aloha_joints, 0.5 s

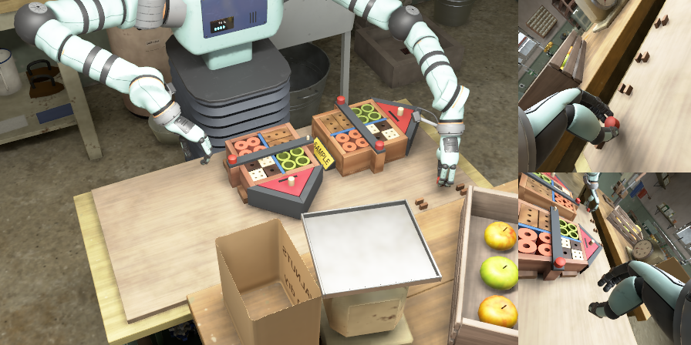R joints 98 90 -102 124 94 -37 27, 457 -240 179, 0 0 -100, 77 64 0, 30, tips 13 18 105, 20 61 106, 5 60 105. L joints 61 52 -52 58 94 -53 4, 662 324 58, 0 0 -100, -93 37 0, 16, tips 13 -24 104, 20 -52 106, 5 -52 105. Torso joints 248. Base. Camera 1480 -458 1107, -68 25 -69, 38 93 -4
[1.067, 0.904, -0.911, 1.004, 1.645, -0.921, 0.074, 0.20, 0.013, -0.024, 0.104, 0.020, -0.052, 0.106, 0.005, -0.052, 0.105, 1.715, 1.577, -1.772, 2.156, 1.641, -0.641, 0.468, 0.37, 0.013, 0.018, 0.105, 0.020, 0.061, 0.106, 0.005, 0.060, 0.105, 0.248, 0.000, 0.000, 0.000]

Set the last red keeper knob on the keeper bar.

[1.123, 1.117, -0.985, 1.537, 1.520, -1.053, 0.607, 0.01, 0.014, -0.034, 0.101, 0.019, -0.046, 0.104, 0.005, -0.048, 0.104, 1.713, 1.574, -1.772, 2.154, 1.640, -0.639, 0.468, 0.37, 0.013, 0.018, 0.105, 0.020, 0.061, 0.106, 0.005, 0.060, 0.105, 0.248, 0.000, 0.000, 0.000]
